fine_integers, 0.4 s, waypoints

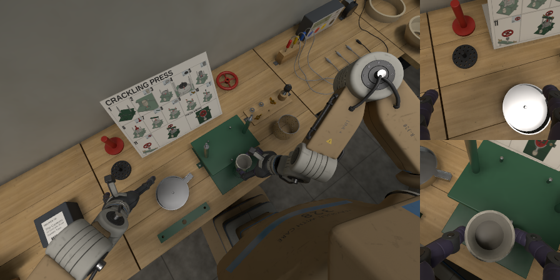R 311 -22 154, 42 28 -86, 55 -84 -1, 51, tips 0 -34 146, 0 33 146. L 391 363 203, 50 -5 -87, -10 -100 0, 126, tips 0 75 146, 0 -74 147. Base. Camera 220 170 855, 30 -16 -94, -43 -90 1
31051,-2207,15415,-27718,-8274,-7454,5082,0,-3434,14589,0,3307,14638,39118,36281,20311,30063,-1475,8030,12610,0,7453,14603,0,-7406,14655,0,0,0

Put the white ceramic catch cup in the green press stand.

31103,-2281,15407,-27722,-8267,-7442,3577,0,-2273,14344,0,1663,14263,39173,36223,20318,30061,-1472,8039,12610,0,7458,14600,0,-7410,14652,-452,2332,-1021
